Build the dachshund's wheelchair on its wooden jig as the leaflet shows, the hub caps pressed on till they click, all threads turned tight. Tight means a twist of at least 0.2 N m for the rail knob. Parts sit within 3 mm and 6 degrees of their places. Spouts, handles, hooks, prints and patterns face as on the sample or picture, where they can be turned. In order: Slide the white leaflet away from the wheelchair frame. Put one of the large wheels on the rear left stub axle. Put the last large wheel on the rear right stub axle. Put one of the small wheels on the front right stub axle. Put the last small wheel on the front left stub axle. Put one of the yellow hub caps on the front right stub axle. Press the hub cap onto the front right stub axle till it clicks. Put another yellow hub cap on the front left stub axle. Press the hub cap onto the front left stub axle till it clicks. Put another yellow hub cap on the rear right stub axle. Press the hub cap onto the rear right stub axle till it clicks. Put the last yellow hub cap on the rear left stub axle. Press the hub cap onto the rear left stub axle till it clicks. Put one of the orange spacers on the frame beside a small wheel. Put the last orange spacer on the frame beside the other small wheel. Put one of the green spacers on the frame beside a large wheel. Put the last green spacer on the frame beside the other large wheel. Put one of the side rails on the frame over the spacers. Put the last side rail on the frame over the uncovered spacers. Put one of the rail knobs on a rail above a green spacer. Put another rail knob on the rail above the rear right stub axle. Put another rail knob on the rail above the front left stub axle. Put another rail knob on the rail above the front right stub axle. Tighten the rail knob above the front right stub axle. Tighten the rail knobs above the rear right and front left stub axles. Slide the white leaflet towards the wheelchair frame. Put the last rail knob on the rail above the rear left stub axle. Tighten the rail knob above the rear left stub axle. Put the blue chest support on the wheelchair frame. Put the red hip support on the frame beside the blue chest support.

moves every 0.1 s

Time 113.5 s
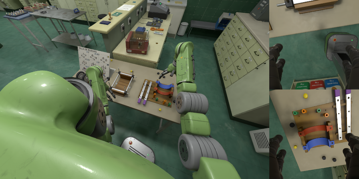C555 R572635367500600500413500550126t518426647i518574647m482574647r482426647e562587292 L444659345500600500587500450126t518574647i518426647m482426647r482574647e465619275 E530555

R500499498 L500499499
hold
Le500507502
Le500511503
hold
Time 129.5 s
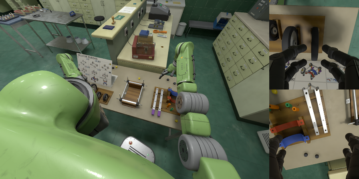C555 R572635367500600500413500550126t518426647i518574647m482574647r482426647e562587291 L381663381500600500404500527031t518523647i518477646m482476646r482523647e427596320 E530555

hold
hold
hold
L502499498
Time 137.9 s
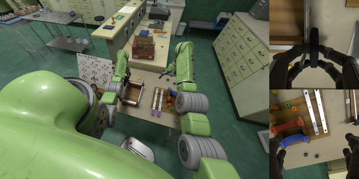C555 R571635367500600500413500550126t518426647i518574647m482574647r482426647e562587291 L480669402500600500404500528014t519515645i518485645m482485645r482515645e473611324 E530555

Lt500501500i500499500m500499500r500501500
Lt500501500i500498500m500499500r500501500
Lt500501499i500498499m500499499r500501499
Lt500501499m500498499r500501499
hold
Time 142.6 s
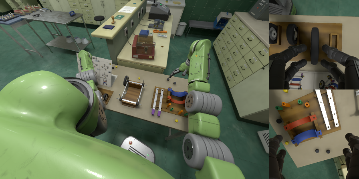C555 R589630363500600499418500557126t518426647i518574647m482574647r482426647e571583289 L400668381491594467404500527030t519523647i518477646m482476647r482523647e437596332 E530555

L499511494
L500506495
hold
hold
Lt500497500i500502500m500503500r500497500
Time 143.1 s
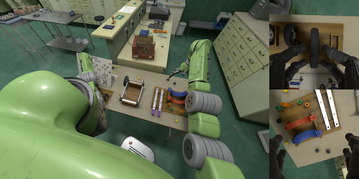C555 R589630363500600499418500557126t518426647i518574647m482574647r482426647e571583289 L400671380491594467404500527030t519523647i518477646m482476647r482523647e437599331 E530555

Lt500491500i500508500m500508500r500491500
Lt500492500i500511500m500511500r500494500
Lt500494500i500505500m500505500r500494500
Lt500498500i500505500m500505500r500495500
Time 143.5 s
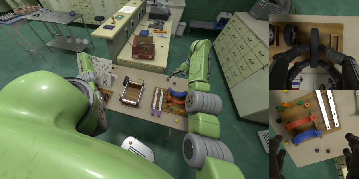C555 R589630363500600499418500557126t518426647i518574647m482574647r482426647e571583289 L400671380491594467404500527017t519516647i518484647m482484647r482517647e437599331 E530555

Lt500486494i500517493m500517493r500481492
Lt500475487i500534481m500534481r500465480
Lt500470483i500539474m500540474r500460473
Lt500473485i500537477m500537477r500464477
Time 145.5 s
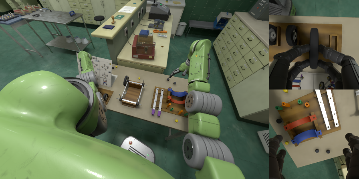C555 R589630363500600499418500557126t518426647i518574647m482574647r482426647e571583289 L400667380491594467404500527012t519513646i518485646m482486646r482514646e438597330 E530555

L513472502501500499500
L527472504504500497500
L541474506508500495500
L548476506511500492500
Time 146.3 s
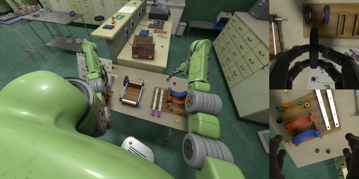C555 R589630363500600499418500557126t518426647i518574647m482574647r482426647e571583289 L434647386506600493405508529012t519513646i518485646m482486646r482514646e452599317 E530555

L553483499509499492500
L553483497508499493500e517506484
L553484496508500494500e518504484
Re500498501 L554484495507500495500e517508487
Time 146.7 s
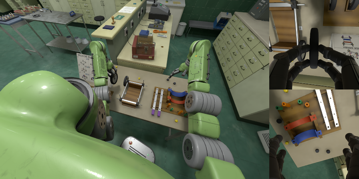C555 R589631363500600499418500557126t518426647i518574647m482574647r482426647e571584289 L457641386515599507405513530012t519513646i518485646m482486646r482514646e460604309 E530555

L554485494506499496500
L553486493505499496500
L553486492504500497500
L554488492503500498500
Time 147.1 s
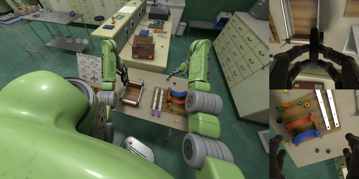C555 R589630363500600499418500557126t518426647i518574647m482574647r482426647e571583289 L480634384519597515406514530012t519513646i518485646m482486646r482514646e467607305 E530555

L554489491502500499500
L554491490501500500500i500541473r500460474
L554493490500499501500
L555497490499499502500
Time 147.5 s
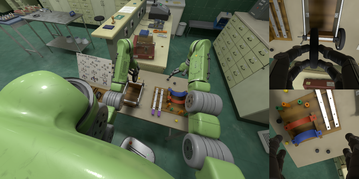C555 R589630363500600499418500557126t518426647i518574647m482574647r482426647e570583289 L504631381518597516405513529012t519513646i518485646m482486646r482514646e476607305 E530555

L555501489499500502500
Re501503501 L553507490498500503500e526495505
L550514492497500504500
L543523495496500504500
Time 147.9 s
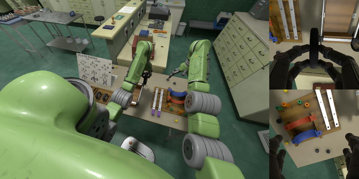C555 R589630363500600500418500557126t518426647i518574647m482574647r482426647e570584290 L528635378513598513405509528012t519513646i518485646m482486646r482514646e488606307 E530555

L535532499495500505500
L525541505494500506500
L515547509494500506500
L505548511495500505500
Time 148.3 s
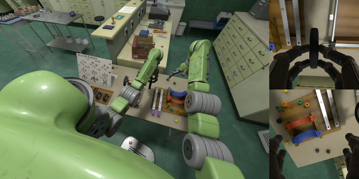C555 R589630363500600500418500557126t518426647i518574647m482574647r482426647e570584289 L539653379503600503404502528012t519513646i518485646m482486646r482514646e497608314 E530555

L499544512497500503500
L495532510499500501500
L493519507500500500500
L494509503
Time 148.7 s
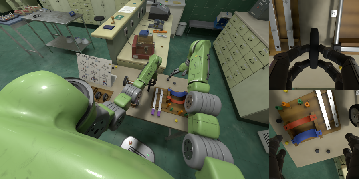C555 R588630363500600499418500557126t518426647i518574647m482574647r482426647e570584289 L539668384499600499404500528012t519513646i518485646m482486646r482514646e498611318 E530555

hold
hold
hold
hold
hold
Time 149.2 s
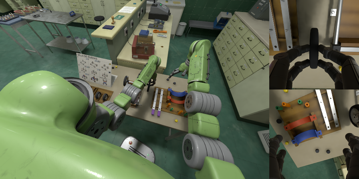C555 R589630363500600499418500557126t518426647i518574647m482574647r482426647e570584289 L538669384500600500404500528012t519513646i518485646m482486646r482514646e498611318 E530555

L499499499
hold
L499499499
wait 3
L499498499
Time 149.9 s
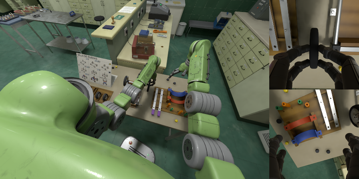C555 R589630363500600499418500557126t518426647i518574647m482574647r482426647e570584289 L538669385500600500404500528012t519513646i518485646m482486646r482514646e498611318 E530555

L497498499
L496499499
L495499500
L495498500
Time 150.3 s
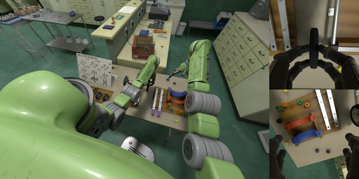C555 R589630363500600499418500557126t518426647i518574647m482574647r482426647e570584289 L536669385500600500404500528012t519513646i518485646m482486646r482514646e497612318 E530555

L495498500
L494499500
L494499500
L495498500
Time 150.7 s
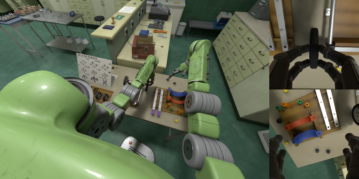C555 R589630363500600499418500557126t518426647i518574647m482574647r482426647e570584289 L534669386500600500404500528012t519513646i518485646m482486646r482514646e496612318 E530555

L495498500
L495498500
L495499500
L495499500
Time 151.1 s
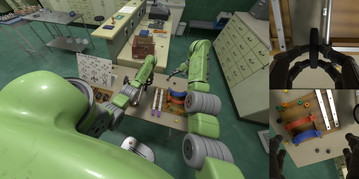C555 R589630363500600499418500557126t518426647i518574647m482574647r482426647e570584289 L532669386500600500404500528012t519513646i518485646m482486646r482514646e495612318 E530555

L494498500i500541472r500461475
L494498500
L495499500
L495499500
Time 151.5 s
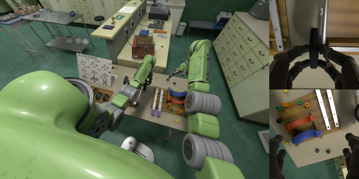C555 R589630363500600499418500557126t518426647i518574647m482574647r482426647e570584289 L530669387500600500404500528012t519513646i518485646m482486646r482514646e494613318 E530555

L495498500
L496498500
hold
L499499498500500500500
hold
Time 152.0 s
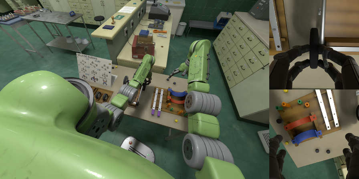C555 R589630363500600499418500557126t518426647i518574647m482574647r482426647e570584289 L528669387500600500404500528012t519513646i518485646m482486646r482514646e493613318 E530555

hold
Lt500485493i500524488m500523489r500478489
Lt500499500i500501500m500501500r500499500
L500499499t500501500i500499500m500499500r500501500
Lt500501500i500499500m500499500r500501500
Lt500501499i500499499m500499499r500501499
Lt500502500i500498500m500498500r500502500
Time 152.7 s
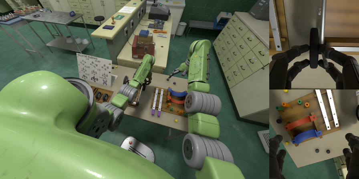C555 R589630363500600499418500557126t518426647i518574647m482574647r482426647e570584289 L528669388500600500404500528018t519516646i518483646m482483646r482517646e493613319 E530555

Lt500505500i500496500m500495500r500505500
Li500496500
Li500497500m500497500
hold
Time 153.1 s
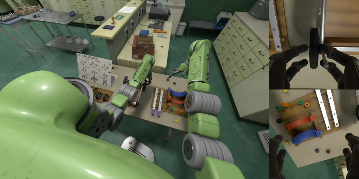C555 R589630363500600499418500557126t518426647i518574647m482574647r482426647e570584289 L528669387500600500404500528026t519521646i518479646m482479646r482521646e493613319 E530555

L500496498
L500491498
L500487499
L499486499
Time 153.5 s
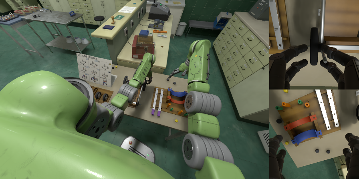C555 R589630363500600499418500557126t518426647i518574647m482574647r482426647e570584289 L528665387500600500404500528027t519521646i518479646m482479646r482521646e493612319 E530555

L499489498
hold
hold
hold
L493490503t500502500i500498500m500498500r500502500
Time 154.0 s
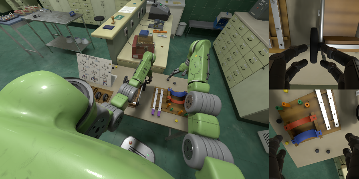C555 R589630363500600499418500557126t518426647i518574647m482574647r482426647e570584289 L528663387500600500404500528027t519521646i518479646m482479646r482521646e493611319 E530555

L484482506
L470479506
L458481503
L450485499501500500500
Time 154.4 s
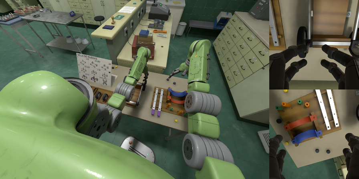C555 R588630363500600499418500557126t518426647i518574647m482574647r482426647e570584289 L516655390500600500404500528030t519523646i518477646m482477646r482523647e487608319 E530555

L447491495
L447497491500500501500
L448500488
L449504486500500501500
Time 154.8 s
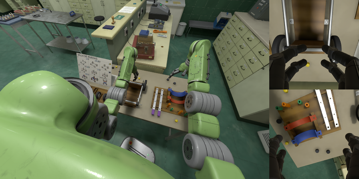C555 R589630363500600499418500557126t518426647i518574647m482574647r482426647e571584290 L493654387500600501404500528031t519523646i518477646m482477646r482523647e477610313 E530555

L449506485
L449507484500500501500
L450508483
L450510483
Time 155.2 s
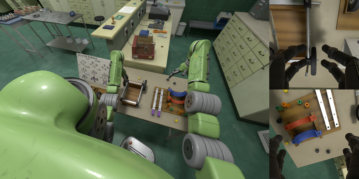C555 R589630363500600499418500557126t518426647i518574647m482574647r482426647e570584290 L471657381500600502404500528031t519523646i518477646m482477646r482523647e468614305 E530555

L450510483
L451511483
L452511483
L452512483
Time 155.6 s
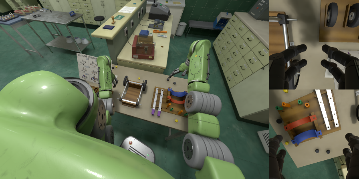C555 R589630363500600499418500557126t518426647i518574647m482574647r482426647e571584290 L449662374500600501404500528031t519523646i518477646m482477646r482523647e461617298 E530555

L451512483
L451513482499500500500
L452513483
L456512485
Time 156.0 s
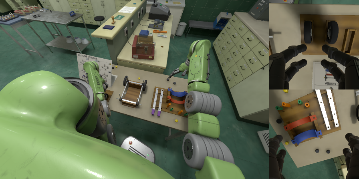C555 R589630363500600499418500557126t518426647i518574647m482574647r482426647e571584290 L427668367501600501404501528031t519523646i518477646m482477646r482523647e455619296 E530555

L461511486499500501500
L472510490
L484508494
L494504497
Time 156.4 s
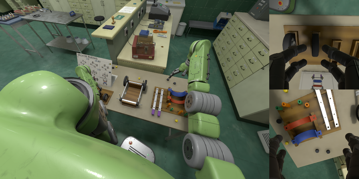C555 R589630363500600499418500557126t518426647i518574647m482574647r482426647e571584290 L415673362501600499404501528031t519523646i518477646m482477646r482523647e451620295 E530555

hold
L501499499
hold
hold
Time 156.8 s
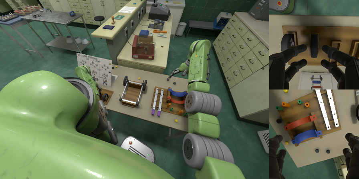C555 R589630363500600499418500557126t518426647i518574647m482574647r482426647e571584290 L414673362500600500404500528031t519523646i518477646m482477646r482523647e451620295 E530555

hold
hold
L501499498
hold
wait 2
